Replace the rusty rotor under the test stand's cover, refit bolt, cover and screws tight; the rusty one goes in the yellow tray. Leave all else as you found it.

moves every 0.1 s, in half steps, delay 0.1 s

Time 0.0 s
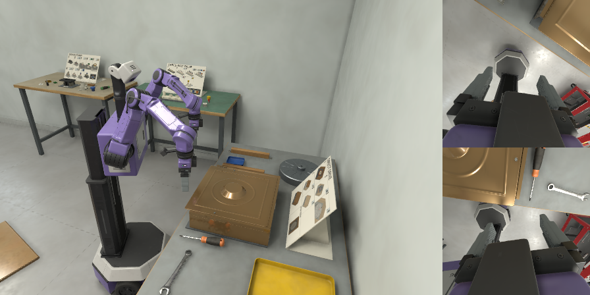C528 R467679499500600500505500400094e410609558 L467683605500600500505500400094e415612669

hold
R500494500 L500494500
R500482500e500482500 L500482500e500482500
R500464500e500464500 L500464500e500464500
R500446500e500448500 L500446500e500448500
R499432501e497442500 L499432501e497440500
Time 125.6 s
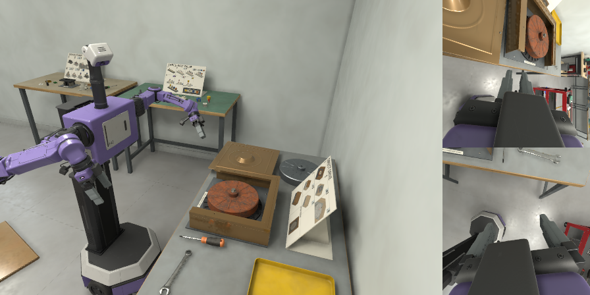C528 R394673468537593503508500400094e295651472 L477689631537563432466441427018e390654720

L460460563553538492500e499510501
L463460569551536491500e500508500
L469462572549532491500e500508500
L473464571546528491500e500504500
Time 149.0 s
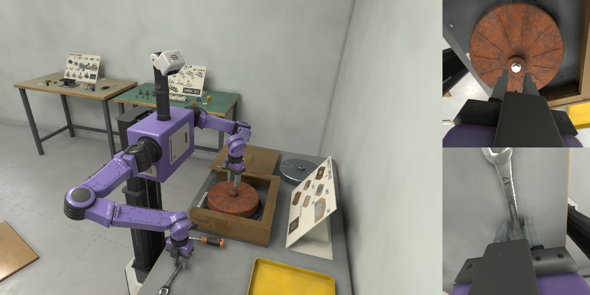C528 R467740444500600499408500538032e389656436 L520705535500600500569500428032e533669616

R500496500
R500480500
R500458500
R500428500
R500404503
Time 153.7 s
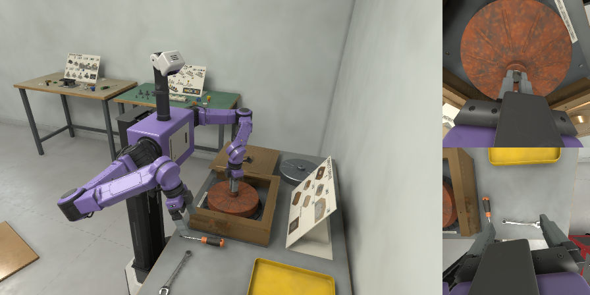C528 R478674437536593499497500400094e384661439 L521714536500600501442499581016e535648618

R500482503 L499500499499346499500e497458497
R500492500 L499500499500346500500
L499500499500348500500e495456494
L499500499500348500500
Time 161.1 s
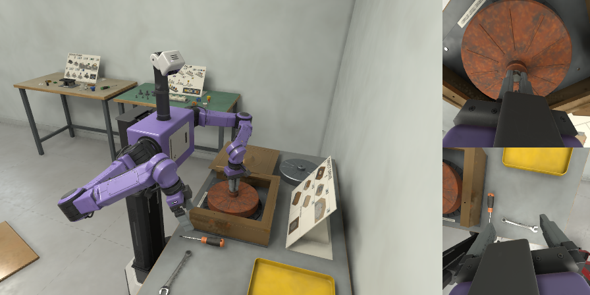C528 R478672437537593502508499400094e384660439 L521713536500600500584500554016e535656618

L500500500500348500500e500456497
L500500500500348500500
L499500499500348500500e498456491
L499500499500348500500
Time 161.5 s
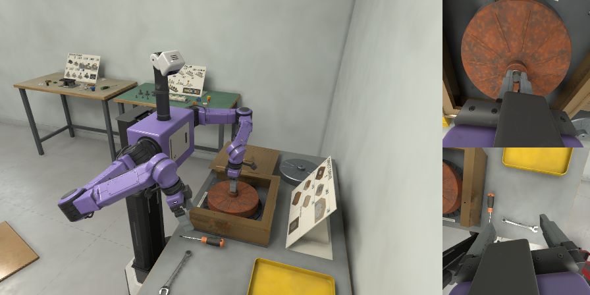C528 R478672437537593503508500400094e384661439 L521713536500600500517500599016e535649618

L499500499500348500500e496456496
L499500499500348500500
L499500499500348500500e493456493
L499500499500348500500
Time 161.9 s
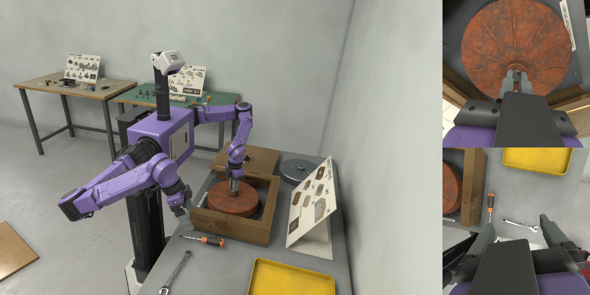C528 R478672437537593502508499400094e384661439 L521713536500600500431500572016e534639616

L499500499500348500500e489452488
L499500499500348500500
L499500499500348500500e485450484
L499500499500348500500e484450485
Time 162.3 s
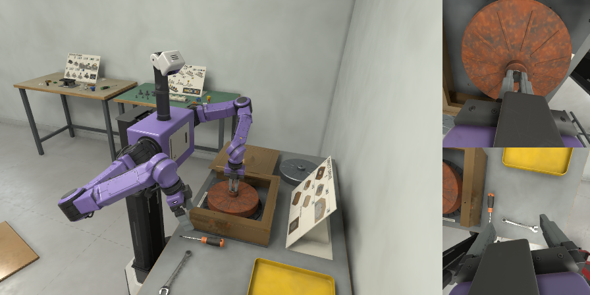C528 R478672437537593502508499400094e384661439 L521713536500600500400500509016e533633615

L499500499500348500500
L499500499500348500500e480448481
L499500499500348500500
L499500499500348500500e474446478
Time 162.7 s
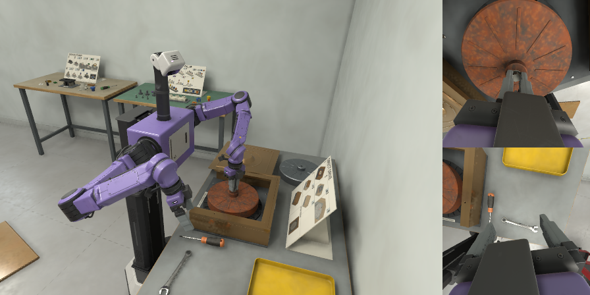C528 R478672437537593502508499400094e384661439 L521713536500600500426500433016e530625612

L499500499500348500500
L499500499500348500500e466446472
L499500499500348500500
L499500499500348500500e459446467
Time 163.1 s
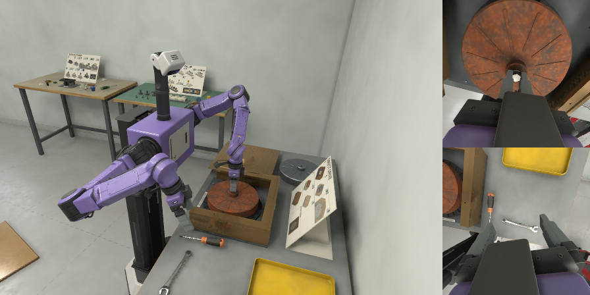C528 R478672437537593502508499400094e384661439 L521713536500600500499500400016e525616608

L499500499500358500500e449442460
L499500499500376500500e436436451
L499500499500408500500e436442451
L499500499500444500500
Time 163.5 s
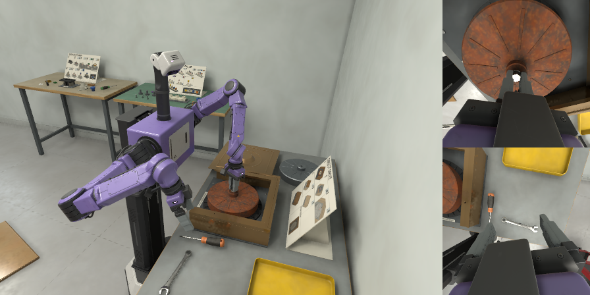C528 R478672437537593502508499400094e384661439 L521713536500600500570500429016e518607602

L499500499500472500516
hold
hold
hold
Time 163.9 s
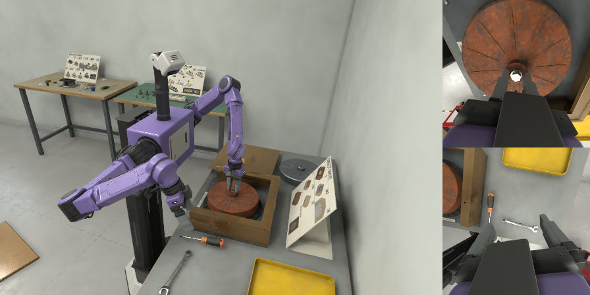C528 R478672437537593503508500400094e384661439 L521713536500600500586500448032e512602597

L501500501500516500500e494496497
L501500501500542500500
L500500500500576500500
L500500500500610500500
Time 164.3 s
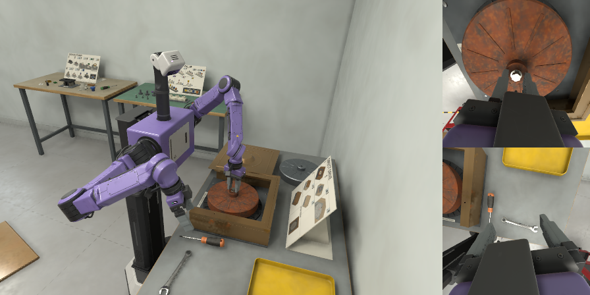C528 R478672437537593503508500400094e384661439 L521713536500600500582500442032e512602597

L500500500500632500500e545538535
L501500501500644500500
L501500501499650499500e552554542
L501500501499652499500
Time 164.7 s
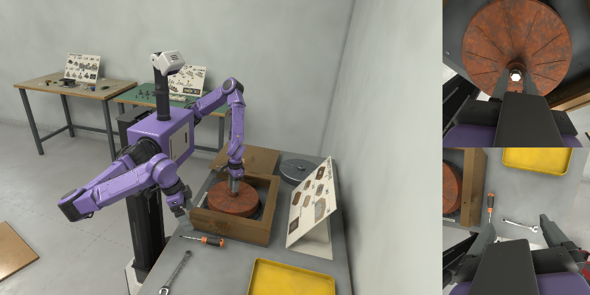C528 R478672437537593503508500400094e384661439 L521713536500600501531501405032e518607602

L500500500500652500500e546560539
L500500500500650500500
L500500500500650500500e538560530
L503500500500650500500
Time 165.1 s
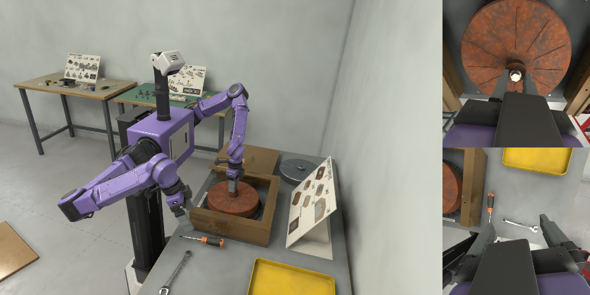C528 R478672437537593503508500400094e384661439 L521713536500600500442500419032e526618609

L501500501501652499500e530558524
L501500501501652499500
L500500500500652500500e523558522
L500500500500652500500
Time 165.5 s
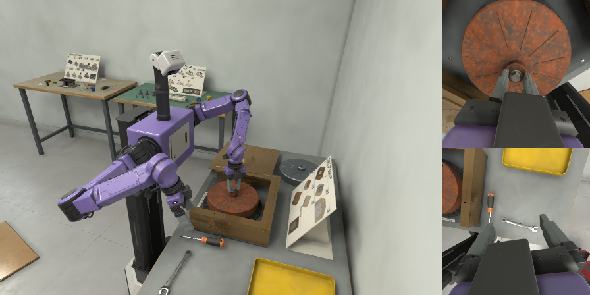C528 R478672437537593502508500400094e384661439 L521713536500600501403500477032e530624612

L500500500500650500500e519558521
L500500500500652500500
L501500501500652500500e514556512
L501500501500652500500
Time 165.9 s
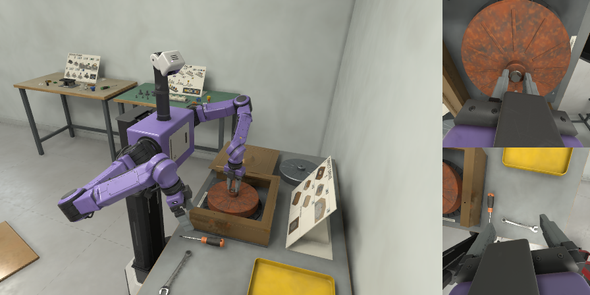C528 R478672437537593503508500400094e384661439 L521713536500600501424499564032e533635615

L501502501500650500500e509550510
L500500500500650500500
L500502500500652500500e507552507
L500500500499652499500
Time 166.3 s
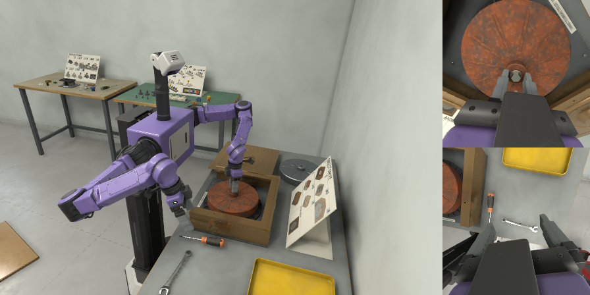C528 R478672437537593503508500400094e384661439 L521713536500600501485499599032e534641617

L501500501500652500500e504552507
L501500501500652500500
L500500500500652500500e501552507
L500500500500652500500
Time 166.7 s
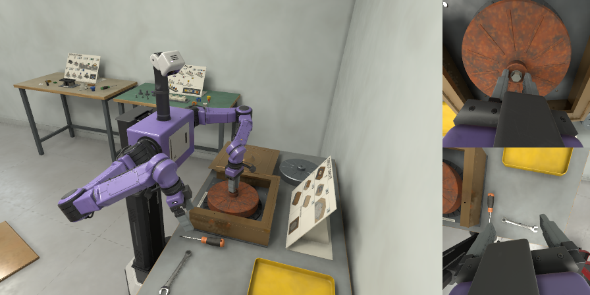C528 R478672437537593503508500400094e384661438 L521713536500600501570500571032e535650618

L500500500500652500500e499550501
L500500500500652500500
L500500500500642500500e496556504
L500502500500624500500
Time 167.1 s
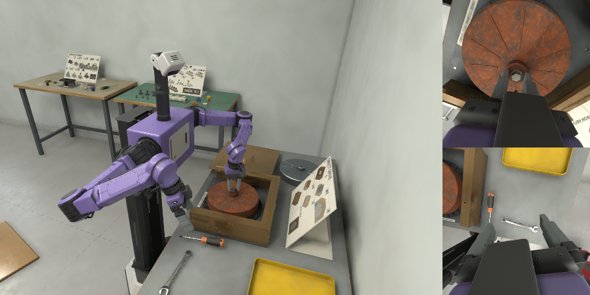C528 R478672437537593503508500400094e384661438 L521713536500600501600500506032e535656618

L500502500500592500500
L500500500500556500500
hold
hold
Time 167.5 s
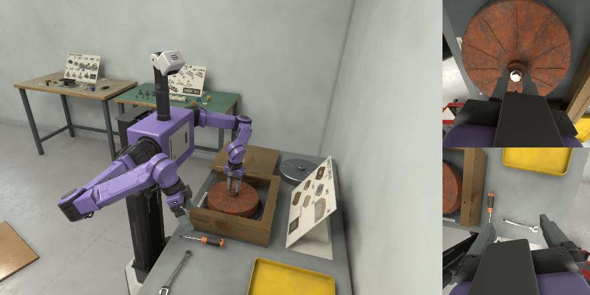C528 R478672437537593502508500400094e384661439 L521713536500600500588500452032e534662618

hold
hold
hold
L500500500500500500468
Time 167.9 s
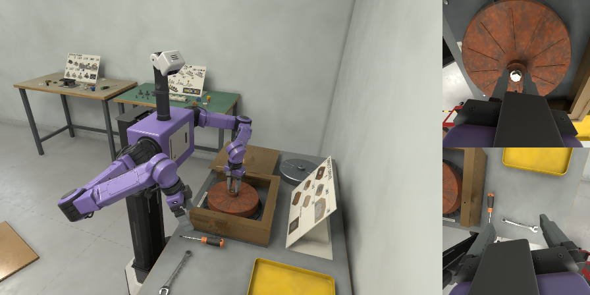C528 R478672437537593503508500400094e384661439 L521713536500600500585500448032e534662618

hold
hold
hold
L501500501500486500500e499506499
L500500500500458500500
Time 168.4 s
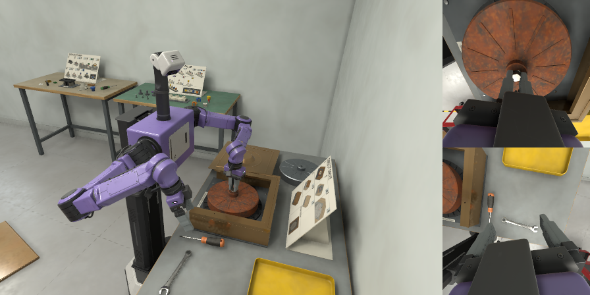C528 R478672437537593503508500400094e384661439 L521713536500600500585500448016e534662618

L500500500500424500500
L500500500500390500500e504468502
L500500500500368500500
L500500500500356500500e503458497
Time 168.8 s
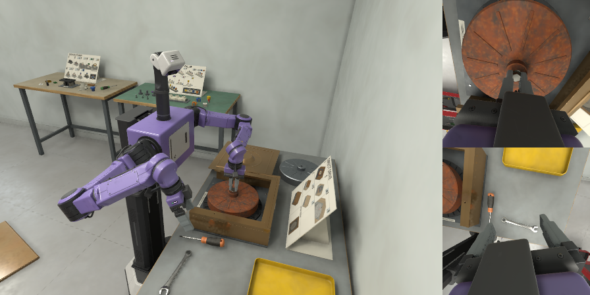C528 R478672437537593502508499400094e384661439 L521713536500600500599500487016e534660618

L500500500500352500500
L500500500500350500500e503458497
L500500500500348500500
L500500500500348500500e499454496
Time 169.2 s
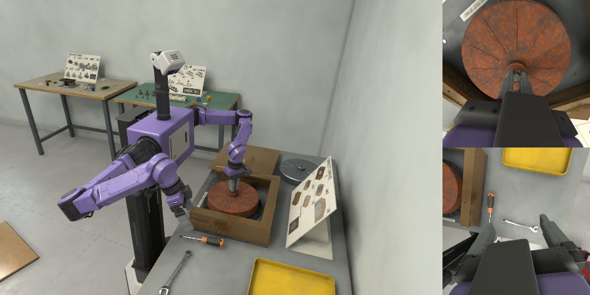C528 R478672437537593502508499400094e384660439 L521713536500600500578500562016e535653618

L500500500500348500500e497452494
L500500500500348500500e496454493
L499500499500348500500e496454496
L499500499500348500500
